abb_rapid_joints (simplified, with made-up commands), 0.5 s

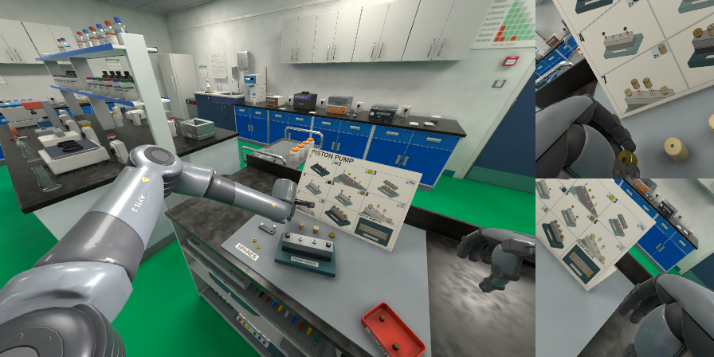R joints 51 103 -42 116 -95 59 -143, 515 -281 225, 0 0 -100, 100 0 0, 57, tips 17 10 124, 27 83 125, 6 84 125, -16 84 121. L joints 89 57 -109 97 52 -48 93, 681 175 62, 0 0 -100, -98 -18 0, 14, tips 16 -30 123, 25 -59 124, 6 -62 124, -14 -43 57. Torso joints 606. Base. Camera 133 36 584, 78 34 -52, 40 -92 0
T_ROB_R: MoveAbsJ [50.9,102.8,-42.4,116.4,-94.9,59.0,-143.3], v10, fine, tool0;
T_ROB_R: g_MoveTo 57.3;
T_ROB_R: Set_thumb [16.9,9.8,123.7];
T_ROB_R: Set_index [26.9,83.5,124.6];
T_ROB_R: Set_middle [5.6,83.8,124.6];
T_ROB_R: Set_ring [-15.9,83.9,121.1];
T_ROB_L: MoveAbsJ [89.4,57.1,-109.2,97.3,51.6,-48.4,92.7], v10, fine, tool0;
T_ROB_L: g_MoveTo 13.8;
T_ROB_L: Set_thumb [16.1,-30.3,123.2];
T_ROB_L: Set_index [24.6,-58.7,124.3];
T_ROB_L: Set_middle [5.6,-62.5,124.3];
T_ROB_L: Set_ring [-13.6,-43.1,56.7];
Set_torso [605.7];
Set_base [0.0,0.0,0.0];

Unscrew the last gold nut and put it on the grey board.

T_ROB_R: MoveAbsJ [50.9,102.8,-42.5,116.4,-95.0,59.0,-143.2], v10, fine, tool0;
T_ROB_R: Set_thumb [17.0,9.6,123.7];
T_ROB_R: Set_index [27.0,83.7,124.6];
T_ROB_R: Set_middle [5.6,83.4,124.6];
T_ROB_R: Set_ring [-16.0,83.5,121.1];
T_ROB_L: MoveAbsJ [85.4,57.0,-110.8,93.3,48.1,-35.0,82.3], v80, fine, tool0;
T_ROB_L: g_MoveTo 0.2;
T_ROB_L: Set_thumb [16.2,-31.2,122.4];
T_ROB_L: Set_index [24.5,-58.0,123.7];
T_ROB_L: Set_middle [5.6,-61.9,123.8];
T_ROB_L: Set_ring [-13.4,-42.7,56.7];
